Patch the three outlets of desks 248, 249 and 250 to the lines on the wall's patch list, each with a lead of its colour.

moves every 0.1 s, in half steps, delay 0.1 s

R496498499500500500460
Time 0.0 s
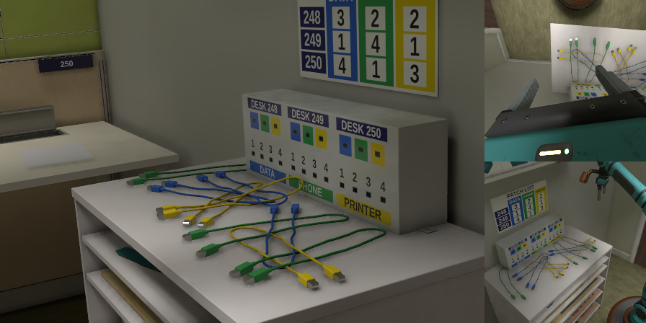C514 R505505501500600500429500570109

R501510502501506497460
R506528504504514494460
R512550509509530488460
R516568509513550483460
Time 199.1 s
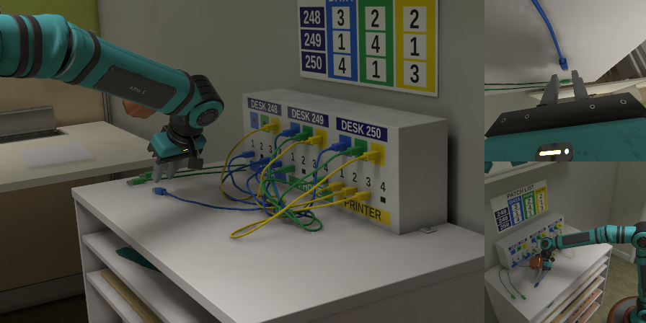C514 R447600632458577548425500434026

R492540507
R493540509497500497500
R494528506
R495518504
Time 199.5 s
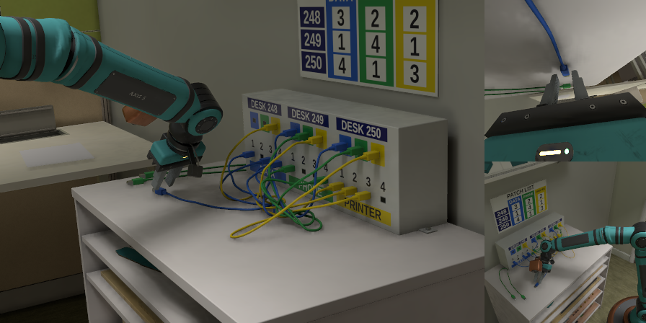C514 R447605633458577548425500434026

hold
R497502499
hold
R499498498500500500475
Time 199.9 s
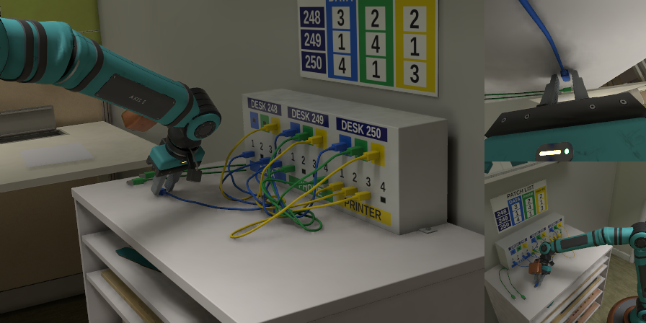C514 R446607633459578547425500434026

hold
hold
hold
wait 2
R502476495
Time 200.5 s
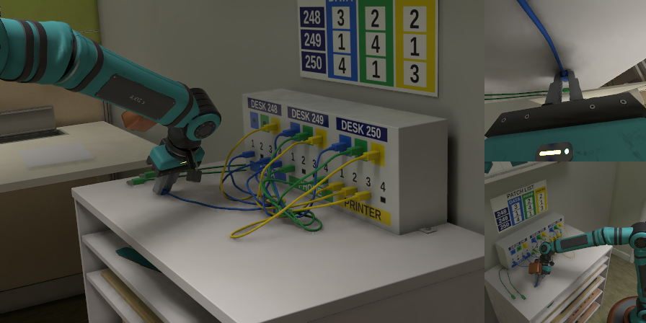C514 R446607633459578547425500434014

R508450493502502499500
R521416494502516499500
R532394499502532499500
R541392507503554501500
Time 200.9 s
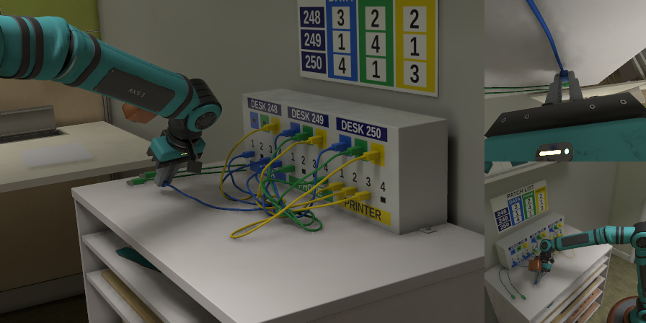C514 R448598633461578549421500438014

R545402512503570501500
R548418517503582501500
R550426520502588499500
R553436523504590499500
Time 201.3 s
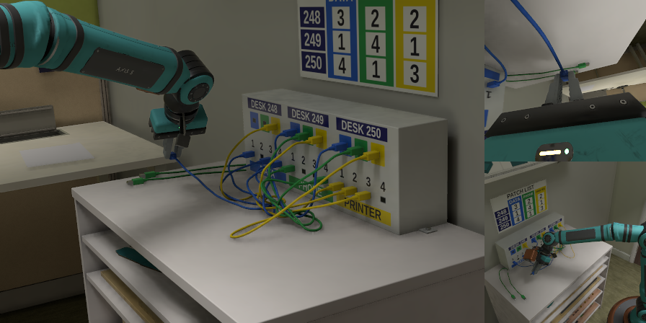C514 R455585635482578560404499472014

R556440526504590499500
R559446528504590499500
R560450530503590497500
R560456530503588497500
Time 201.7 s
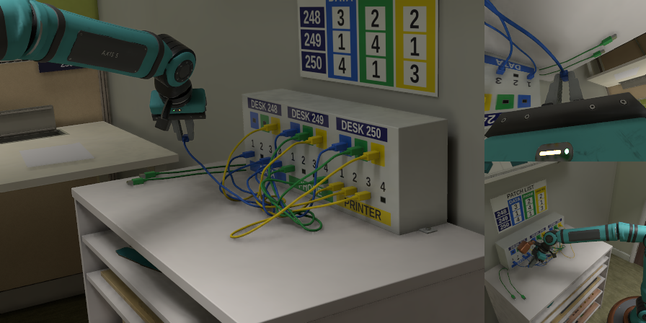C514 R465577640514578562403499523014

R560460531503588497500
R562468531503588497500
R562472531503588497500
R567480531502588495500
